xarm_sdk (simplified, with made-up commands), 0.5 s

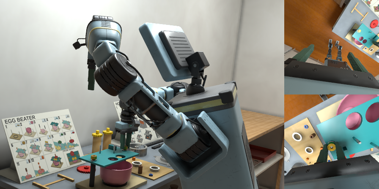R 418 -302 981, 0 0 -100, 49 87 0, 24. L 406 161 1332, 0 0 -100, 0 -100 0, 110. Base. Camera -104 1510 1544, 24 -96 -16, -96 -26 9
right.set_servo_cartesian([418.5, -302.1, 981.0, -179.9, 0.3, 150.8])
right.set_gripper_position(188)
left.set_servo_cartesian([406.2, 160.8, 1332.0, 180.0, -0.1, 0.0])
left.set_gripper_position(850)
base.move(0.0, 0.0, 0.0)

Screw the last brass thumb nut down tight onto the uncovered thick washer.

right.set_servo_cartesian([418.5, -302.1, 981.1, -180.3, 0.1, 88.6])
right.set_gripper_position(2)
left.set_servo_cartesian([406.3, 160.8, 1331.9, 180.0, -0.1, 0.0])
base.move(0.0, 0.2, 0.0)
